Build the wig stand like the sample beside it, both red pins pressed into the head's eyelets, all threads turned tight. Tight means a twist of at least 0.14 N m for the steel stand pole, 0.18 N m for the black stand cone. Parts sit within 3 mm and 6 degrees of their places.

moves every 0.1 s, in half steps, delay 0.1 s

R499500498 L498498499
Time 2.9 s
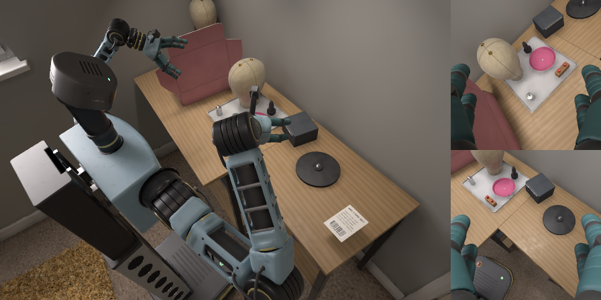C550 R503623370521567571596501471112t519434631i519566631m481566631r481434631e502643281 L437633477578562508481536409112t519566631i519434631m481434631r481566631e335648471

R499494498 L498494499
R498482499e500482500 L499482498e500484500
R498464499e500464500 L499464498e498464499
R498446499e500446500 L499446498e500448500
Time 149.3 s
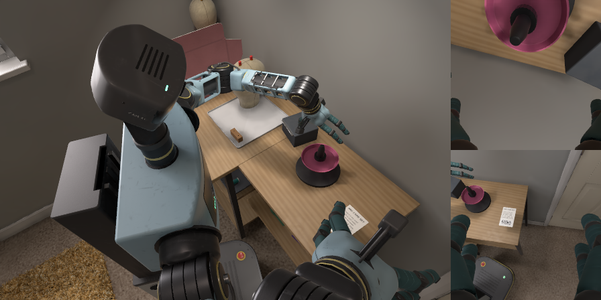C550 R537600284557567548564501423112t519434631i519566631m481566631r481434631e487621211 L559681416540591513430521568112t519581622i519419622m481419622r481581622e474642450

L497494524453394461500e464512510
L497494524449396460500
L496496526446398459500
L496496526444400456500
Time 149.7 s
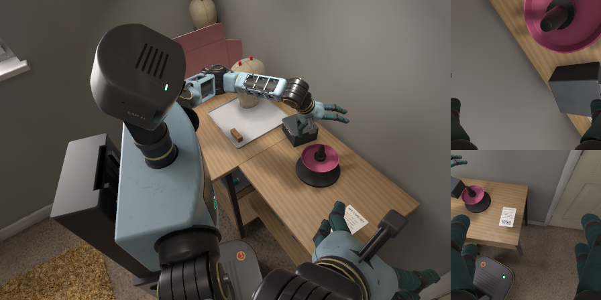C550 R537600284557567548564501423112t519434631i519566631m481566631r481434631e487621211 L559680420551584517414551507112t519581622i519419622m481419622r481581622e468644452

L496498528440402455500
L497498530439404454500
L497498532435406453500
L497500537433408453500
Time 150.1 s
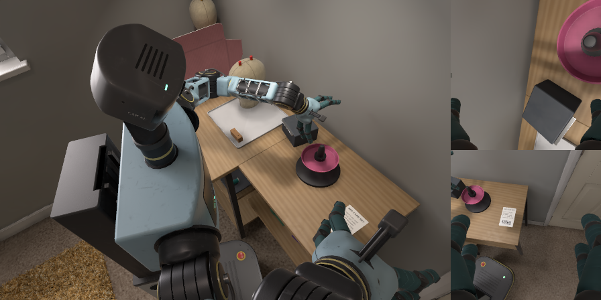C550 R537600284557567548564501423112t519434631i519566631m481566631r481434631e487621211 L559680425561576522445561443112t519581622i519419622m481419622r481581622e461648452

L497500539431412450500e457522496
L498500541430416450500
L497500545430420448500
L496502547431428450500
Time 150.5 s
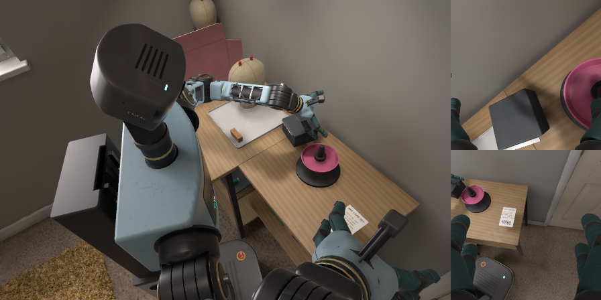C550 R537600284557567548564501423112t519434631i519566631m481566631r481434631e487621211 L559679432570567526500537407112t519581622i519419622m481419622r481581622e454652452

L496502549446442457500
L495502544462460468500
L497502532480478482500
L497500516492490491500
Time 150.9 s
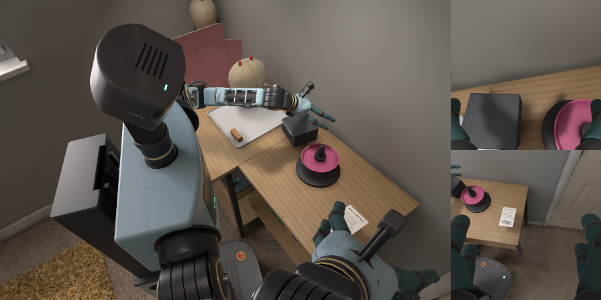C550 R537600284557567548564501423112t519434631i519566631m481566631r481434631e487621211 L559680440575558531536502407112t519581622i519419622m481419622r481581622e447657449

hold
hold
hold
hold
hold
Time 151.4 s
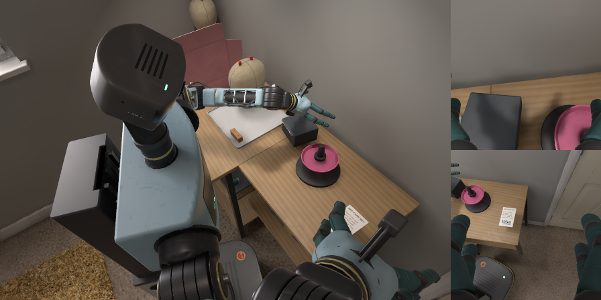C550 R537600284557567548564501423112t519434631i519566631m481566631r481434631e487620211 L559680441576557532539500408112t519581622i519419622m481419622r481581622e445658448

hold
L499500498
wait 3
B499501500
B493505500
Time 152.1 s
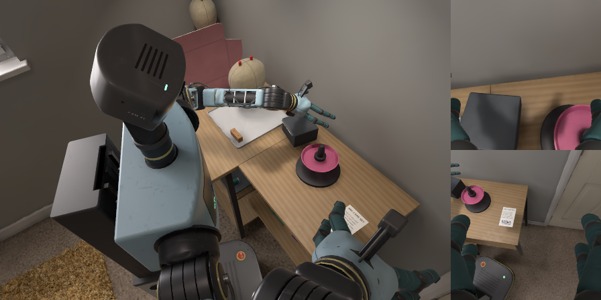C550 R537600284557567548564501423112t519434631i519566631m481566631r481434631e487620211 L559680441576557532538500408112t519581622i519419622m481419622r481581622e446658448

B483514499
B471525499
L488496507 B461533499
B455537499
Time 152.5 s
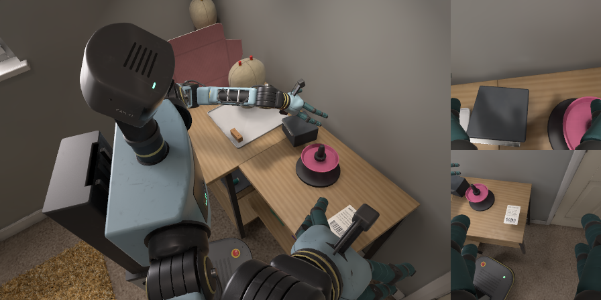C550 R528601288556567548564501423112t519434631i519566631m481566631r481434631e479621215 L551680445576557532538501408112t519581622i519419622m481419622r481581622e438658452

B455537498
B460533498
B469526499
B481516500
